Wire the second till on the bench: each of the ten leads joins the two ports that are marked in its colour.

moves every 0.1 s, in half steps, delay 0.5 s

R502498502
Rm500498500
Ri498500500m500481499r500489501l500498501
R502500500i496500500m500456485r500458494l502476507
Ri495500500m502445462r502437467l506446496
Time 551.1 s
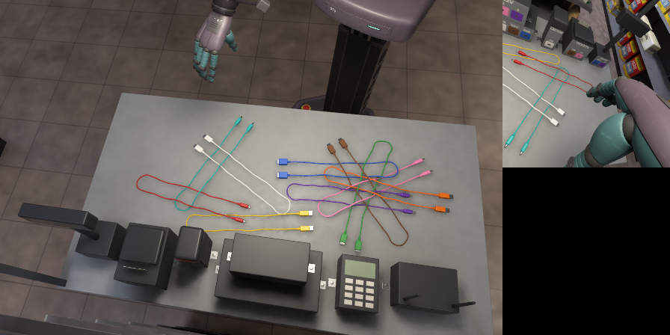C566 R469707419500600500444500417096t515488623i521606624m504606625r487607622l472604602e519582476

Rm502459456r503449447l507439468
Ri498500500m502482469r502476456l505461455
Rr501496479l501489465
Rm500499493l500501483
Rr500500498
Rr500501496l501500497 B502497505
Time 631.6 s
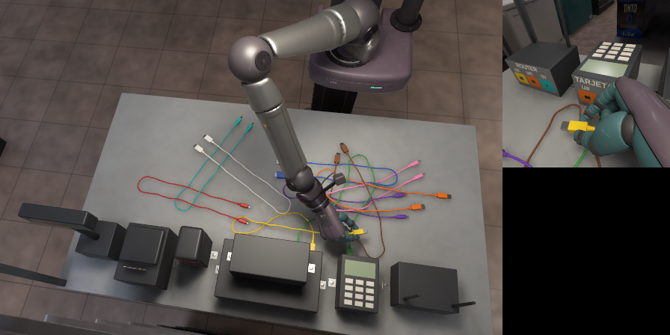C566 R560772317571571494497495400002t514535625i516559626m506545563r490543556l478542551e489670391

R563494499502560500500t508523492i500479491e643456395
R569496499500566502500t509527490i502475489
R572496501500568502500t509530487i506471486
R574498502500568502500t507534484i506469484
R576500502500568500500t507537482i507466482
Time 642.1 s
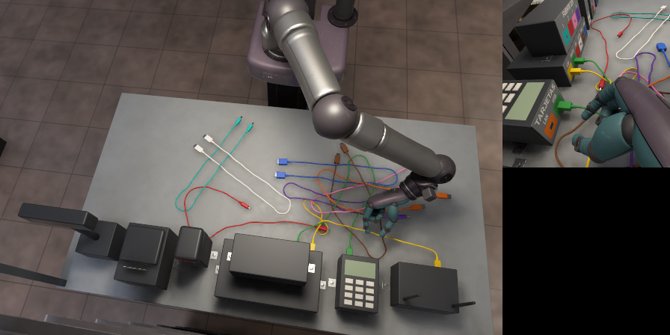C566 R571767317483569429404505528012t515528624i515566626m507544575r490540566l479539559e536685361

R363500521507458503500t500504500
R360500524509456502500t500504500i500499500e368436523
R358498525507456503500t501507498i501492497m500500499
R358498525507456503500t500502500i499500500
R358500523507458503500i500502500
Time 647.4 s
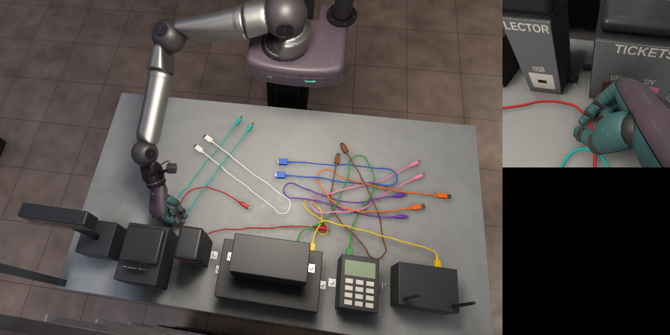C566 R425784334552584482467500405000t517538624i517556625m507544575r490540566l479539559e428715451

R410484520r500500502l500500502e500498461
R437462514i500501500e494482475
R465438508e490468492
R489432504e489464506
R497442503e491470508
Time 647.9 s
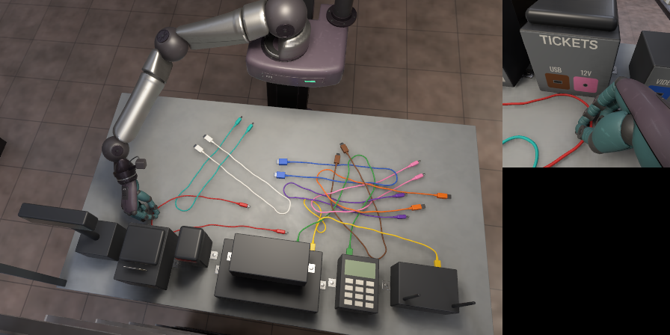C566 R403784338552584482467500405000t516540624i516555625m507544573r490540565l479539559e429719446

R502464502e495482507
hold
hold
hold
hold
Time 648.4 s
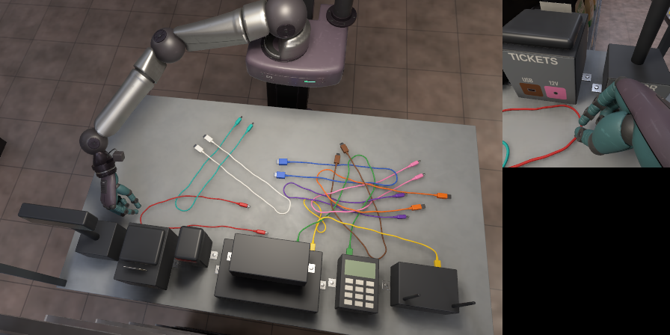C566 R394773340552584482467500405000t515538624i516556625m507544574r490540566l479539559e428713444

R525494501t500489500i499510500
R549490500498500498500
R579486497497500495500
R601486494496500493500e502496549
R618490489496500493500e504498546
R628494485494500493500e505500540
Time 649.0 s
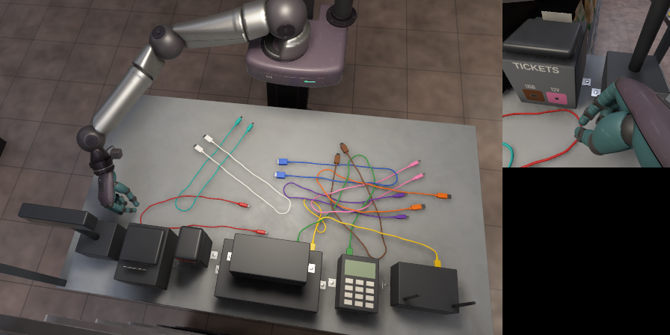C566 R395771340552584482467500405000t515538624i516556625m507544574r490540566l479539559e427712445

R633496481494500491500e505500532
R633498481494500491500e503498522
R633498481494498491500e501494512
R633500481494498491500e499490504
R633498479494500491500e496486493
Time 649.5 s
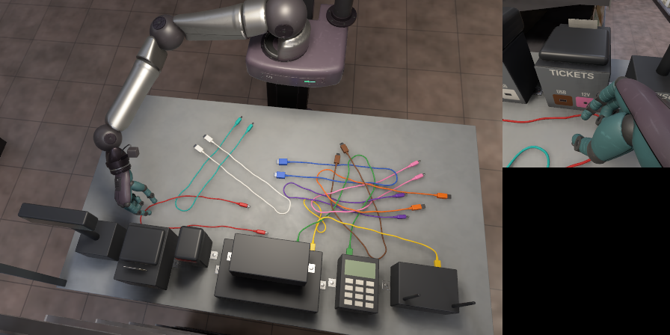C566 R413769338555581481467499405012t515527624i515566625m507544574r490540566l479539559e428711455

R635500479494500491500
R634502477494500491500
R630508478494500493500
R620514478494500493500
R606518479494500493500
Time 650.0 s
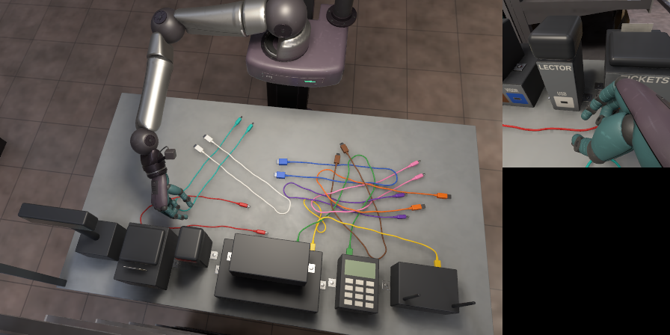C566 R442769334560577477468497405012t515527624i515566625m507544574r490540566l479539559e428709458

R586518481
R564516486497500497500
R539510492
R518504498500500498500
hold
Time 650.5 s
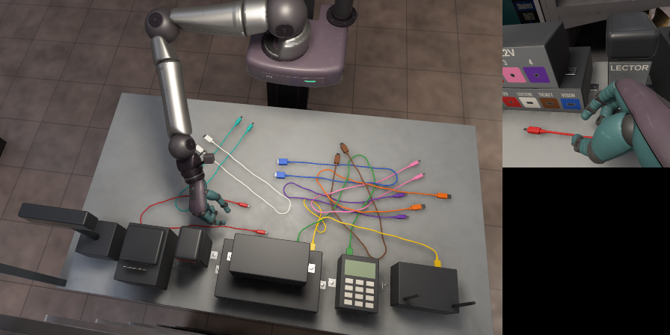C566 R469771329564572474467495406012t515527624i515566625m507544574r490540566l479539559e426701447

hold
hold
hold
hold
R500500500
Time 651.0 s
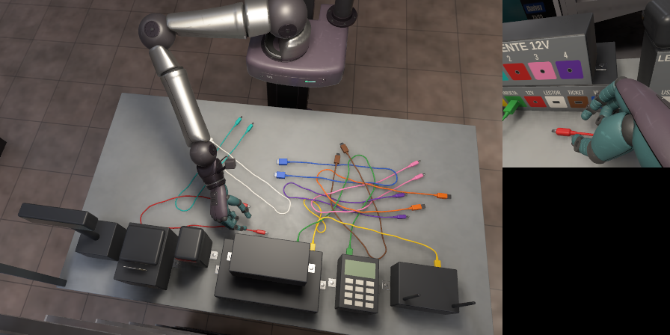C566 R480773327566570473467495406012t515527624i515566625m507544574r490540566l479539559e426697439

hold
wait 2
R513506495
R527514490
R537524484
R541530481
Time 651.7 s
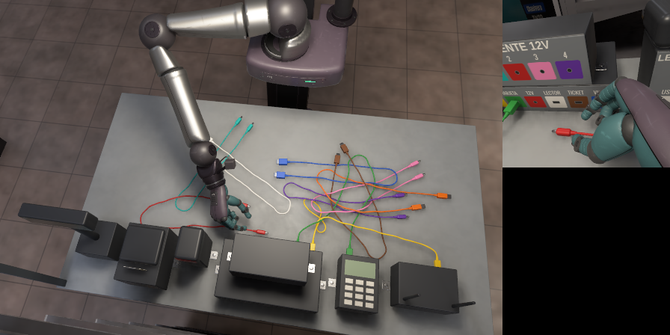C566 R479773327566570473467495406012t515527624i515566625m507544574r490540566l479539559e426698439

R535534484
R526536488
R515534495e506516472
R508528498e504516483
Re502508491
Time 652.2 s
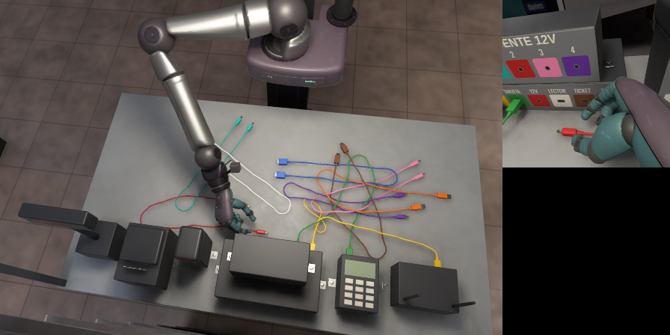C566 R484777324566570474467495406012t515527624i515566625m507544574r490540566l479539559e426695431

R502506502
Rt499500500
hold
hold
Rt498504500i500495500
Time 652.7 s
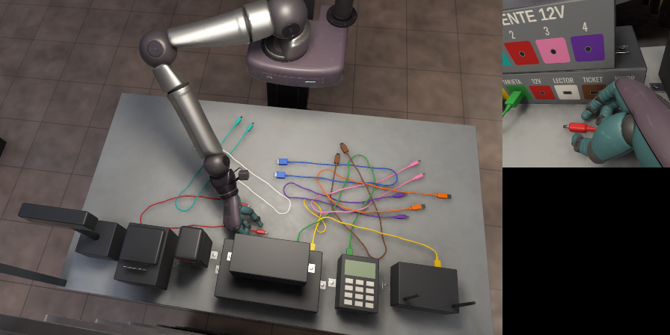C566 R488783323566570473467495406012t516527624i515566625m507544574r490540566l479539559e428697425

hold
Ri500495500
Rt499504500i501495500
Rt499504500i501495500
Rt498504500i500494500
Rt498505500i500496500
Rt499509498i502491497
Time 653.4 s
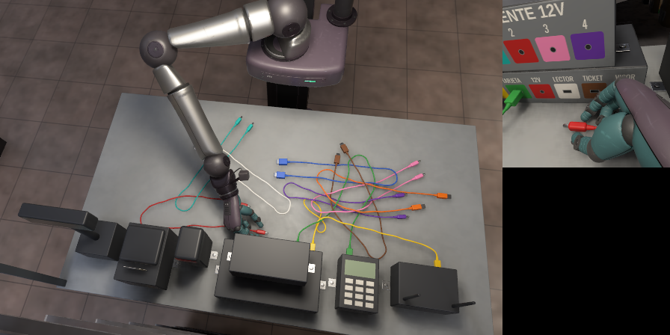C566 R488784323566570473467495406007t517530624i515562626m507544574r490540566l479539559e428697425

Rt500517494i503482493m500500497r500500498l500501498
Rt501524490i505476489r500500497l501500497
R500494502m500500497l501501497
R500480502t500520492i504480491m500500497r500500497l501501498
R500464502t499513496i502486495m500500497r500500497l501500498
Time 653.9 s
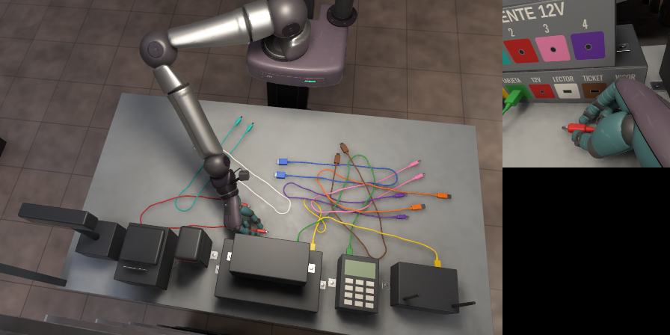C566 R488784323566570473467495406002t517533625i516557626m507544574r490540566l479539559e428697425

R502448502498500500500t499510497i502488496m500500497l500500498
R502444502m500500497r500500497l500500498
R502448502t500511497m500500497l500500498
R502462502m500500497r500501497l500501498
hold
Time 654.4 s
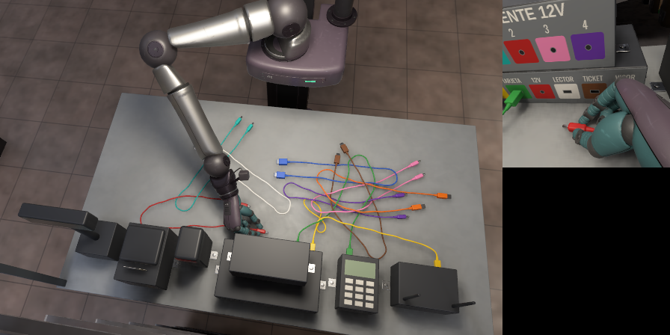C566 R488782323566570473467495406000t517535624i516556626m507544570r490540562l479540556e428694424

Rt500512496i502489496m500500497l500501499
Rm500501498r499501499l500501499
hold
hold
R507496505500510500500t501516495i503484494r500502499
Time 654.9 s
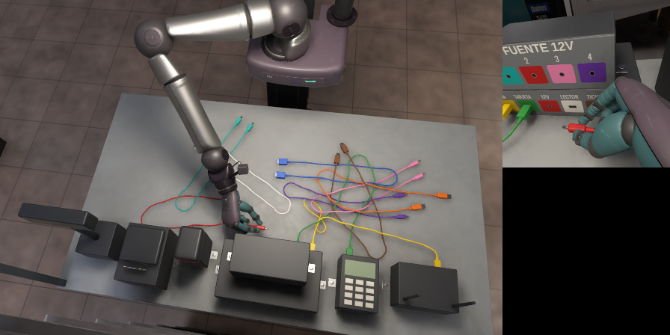C566 R488772323566570473467494406001t516533625i516555626m507544565r490540558l479540552e428685424

R513496505500520500500t501517494i503483493
R518494508500532500500
R521494510500542500500t502518494
R523492513500552500500t502521492i503480491
R528492516500558502500t502524491i504477489
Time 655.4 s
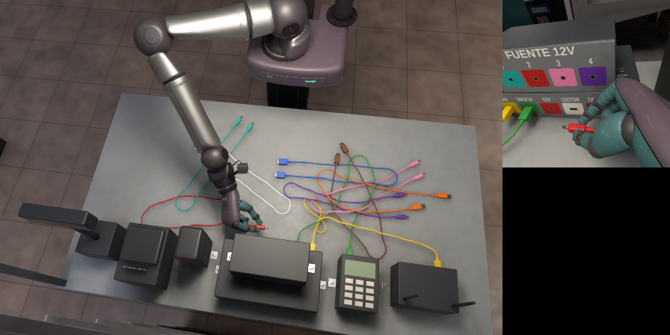C566 R488772323566570473467494406001t516534624i516556626m507545563r490541557l478542551e428684423

R530494518502562502500t503528489i504474487
R532496518502562502500t503531486i504471484
R532496516502562502500t504534484i506468482
R536498515502562502500t504535483i506467481
R537498512500562500500i507467481
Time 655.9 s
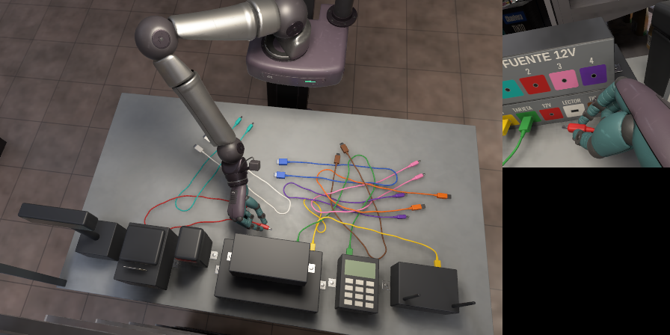C566 R492771324557569456442495418001t517534624i518555626m507545563r490543556l478542551e440667404

R539498512500564500500
R539498510500564500500
R539496510502564500500
R539496510500562500500e557574441
R539496508500562500500e569562442
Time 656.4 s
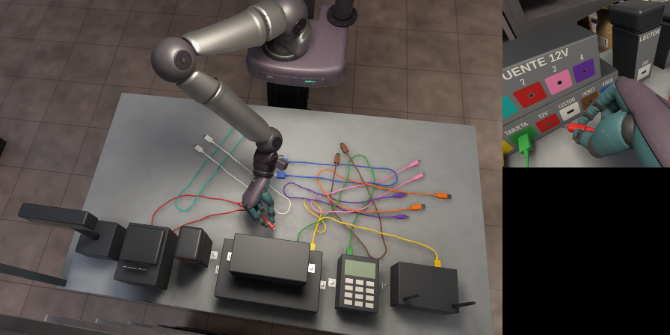C566 R497770326531570436412495452000t517535624i516555626m507545563r490543556l478542551e451671387

R534506499500560500500e583536441
R530516485500554500500e594512443
R518530470500540500500t504532485i506470483e586500455
R506538460500524500500t503524490i504477489m500500499r500501499l500501499e570498466
R497536458t503517494i503484493e541506483
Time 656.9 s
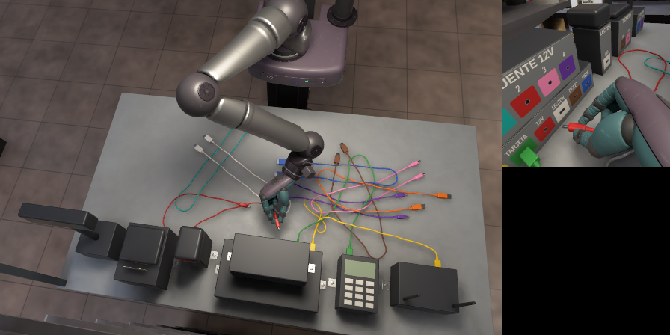C566 R504769328499570429400495496000t517535624i516555626m507545563r490543556l478542551e464686373

R494522462500504498500t503518493i503482492
R495514477t502517494i502483493
Rt501516495l500499500
Ri500482493
hold
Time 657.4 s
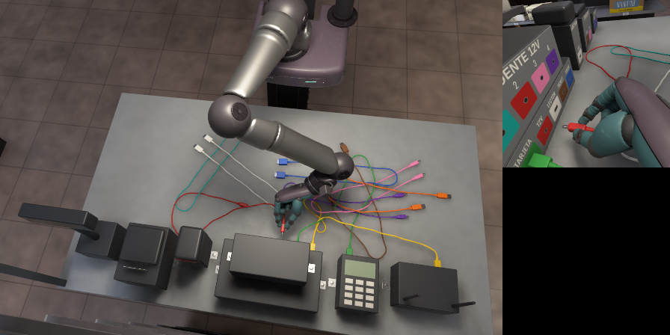C566 R507774322477570433404495528001t517535624i517555626m507545562r490543556l478542551e480687364

hold
hold
hold
hold
R497498503
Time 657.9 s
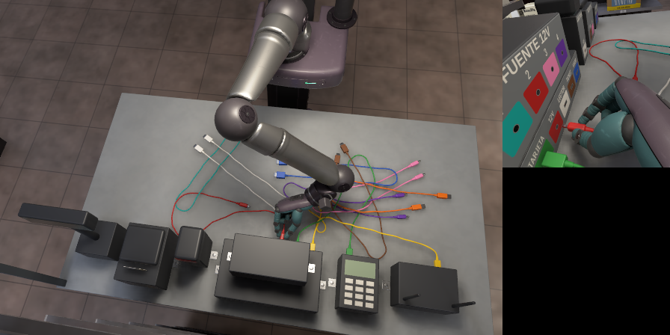C566 R507777318477571433404495528001t518534625i517556626m507545562r490544555l478542550e481688364

Rt502518494m500500501r500500501
hold
hold
R500500500502500500500
R500500498
R501500496504500499500
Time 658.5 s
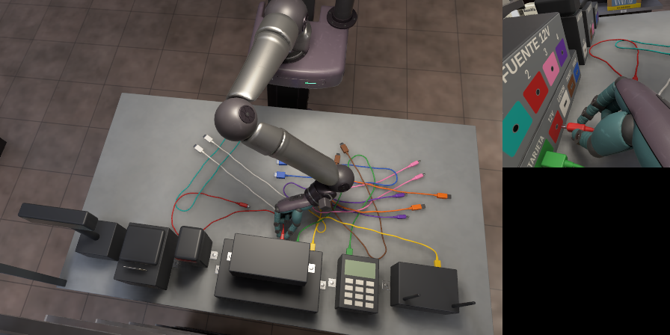C566 R506777318477571433404495528001t518534625i518555626m507545562r490544555l478542550e481688364

R499500496
R499498494
R499498494
R499498494
R499498494
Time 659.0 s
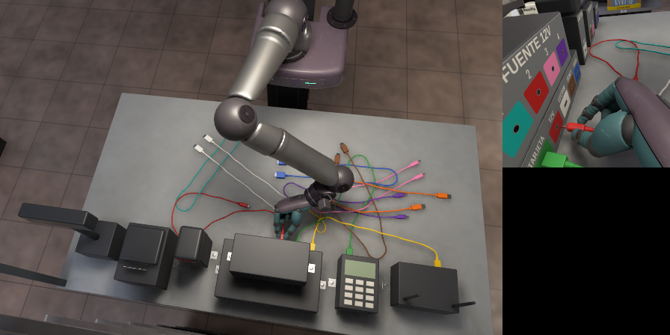C566 R506777318477572434404495528001t518534625i518555626m507545563r490544556l478542550e481688364

R499498494t503517494
R498498492
R498498490
R497500488t503519493i501481491
R499500488t503522492i502478490
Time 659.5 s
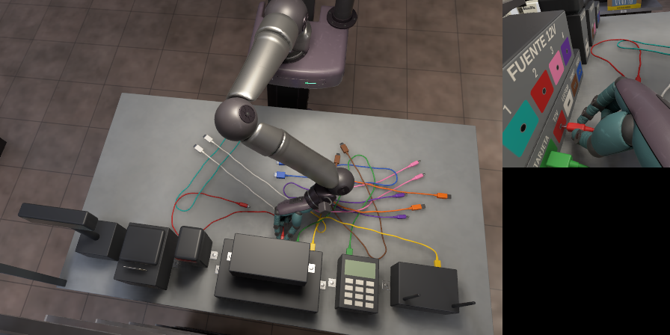C566 R506777316477572435404495528001t518534625i518555626m507545563r490544556l478542550e481688364

R499500488t504525490i500473486
R501500487t502528487
R500500490t504532486i502469483
R499500488t506535483i506466480
R499502488
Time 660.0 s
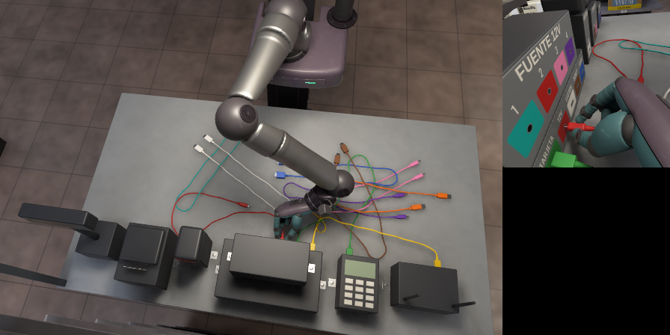C566 R506777315477572435404495529000t516535624i526554626m507545563r490544556l478542550e481688364

hold
Rt509533484
R500502492500498500500
hold
hold
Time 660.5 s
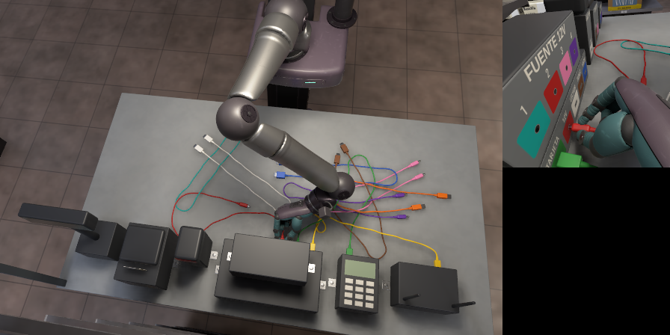C566 R506777313476572435404495529000t510536624i516555626m507545563r490544556l478542550e482688363

R502502489
R503500487
hold
hold
hold
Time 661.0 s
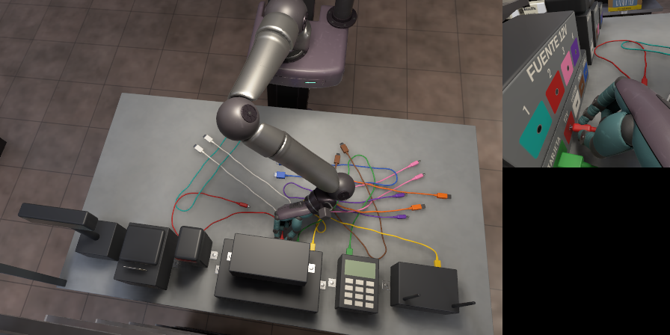C566 R506777313476572435404494528000t510536623i516556626m507545563r490544556l478542550e482688363

R503504487
R502504483t511532485
hold
R504502489
hold
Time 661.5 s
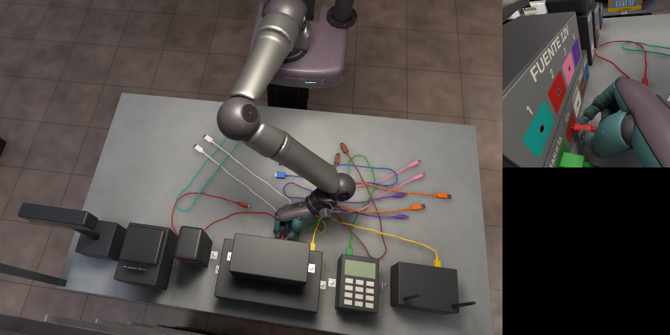C566 R506776313476572435404494529000t509537623i516556626m507545563r490544556l478542550e482688363

hold
R503502495
R502500500
R500500502
R499498506
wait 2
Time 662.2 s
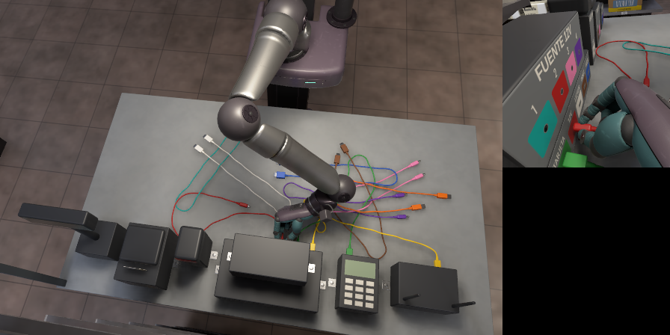C566 R506776312476572435404494529000t510537623i516556626m507545563r490544556l478542550e483688363

hold
Rt508525490i505473487
Rt503509498i502490497
Rt500499500i500501500
Rt500497500i500503500
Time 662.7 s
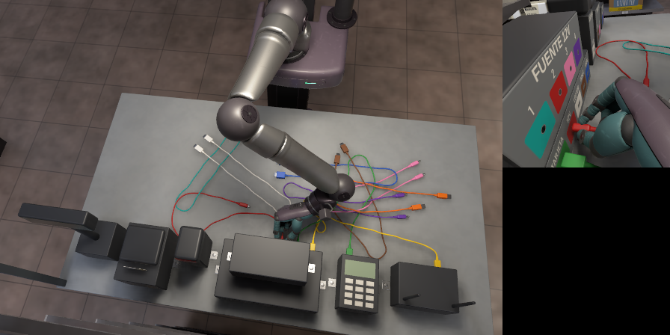C566 R506776312477572435404494528000t511536624i516556626m507545563r490544556l478542550e482687363

Rt500495499i499504499
Rt502488500i498512499m500498503r500498503l501498502
Rt503491500i498513498m500499503r500499503l501498505
Rt503495501i499508500m500499507r500499505
Ri500501500m499500506r500499503l501499506
Rm499500506r500497504
R499496504t501500500m500500505r500498504l500500504
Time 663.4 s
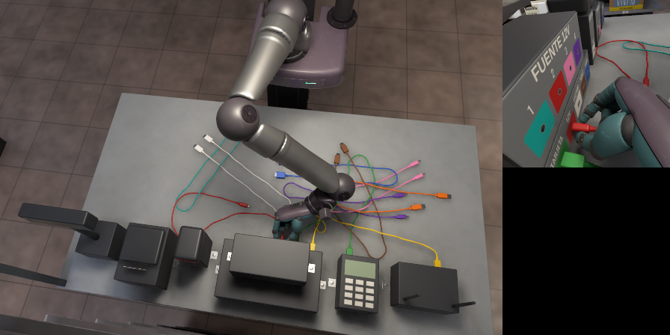C566 R506776312477572435404495528008t511530624i516562626m507545564r490543557l478541551e482687363

R502480518m500500502l500500502
R502462538500504500500m500500502r500500502
R496452566500514500500r500500502e503450505
R484452587500530500500e521428504
R468468597500546500500e537422502
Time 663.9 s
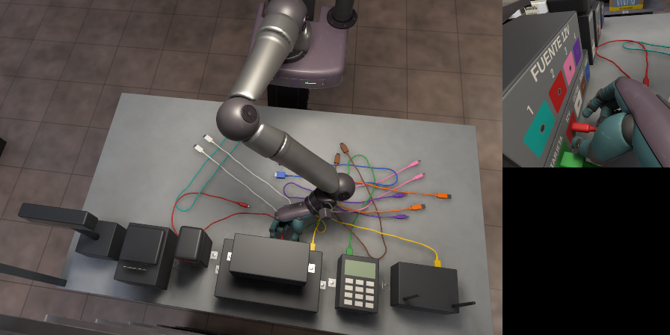C566 R506776313477572435404495528016t514525624i515570625m506543572r490540563l479539558e482687363

R455484596500558500500e543434501
R448496591500566502500e537450500
R445500588500568502500e515470503
R443500588498570502500
R441502588498570500500e474492512
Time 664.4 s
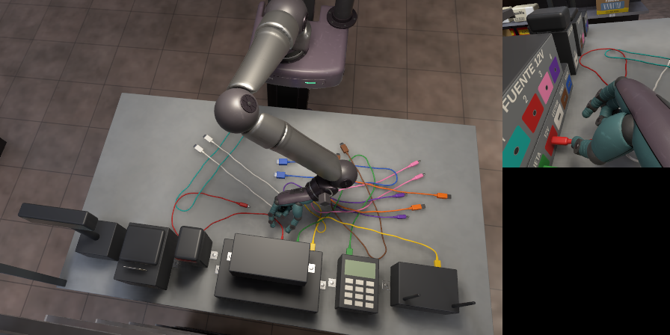C566 R504768326468572438409495541016t515525624i515570625m506543574r490540566l479539560e484676364

R441500586500570500500e470488515
R441500585500570500500e463490518
R443502584500568500500e446496524
R441502585500568500500
R441502585500568500500
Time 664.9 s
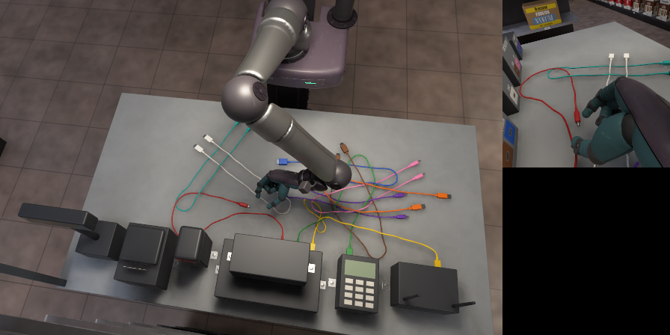C566 R491768346443571460439495579016t515525624i515570625m506543574r490540566l479539560e486670366

R439500585500568500500
R439500585500568500500
R439502585500568502500
R439506585500568502500
R438510583500566500500e421504568
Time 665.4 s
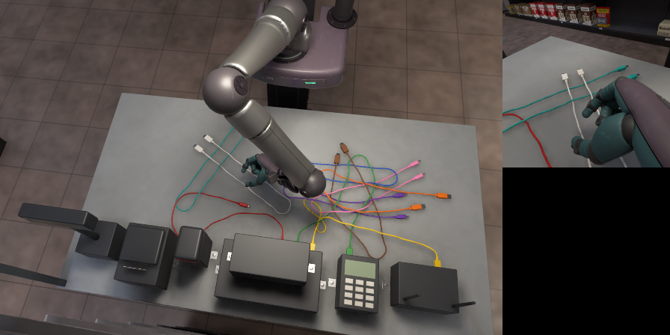C566 R478769364430571493485495599016t515525624i515570625m506543574r490540566l479539560e474668371

R441514578500562500500e423508570
R446518571500558500500
R457518558500548500500
R469516544500536500500
R481508527500520500500
